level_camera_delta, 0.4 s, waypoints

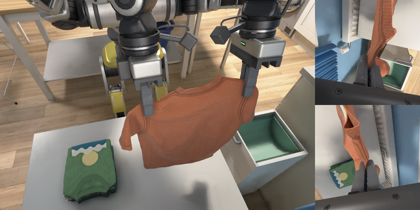R -17 326 247, 8 94 -33, 22 -34 -91, 2. L 202 326 300, 8 94 -34, -12 35 93, 3. Base. Camera 1439, 1 79 62, 100 -1 0

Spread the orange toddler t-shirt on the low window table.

R501500497500500500498 L501500497500500500501 B500500500
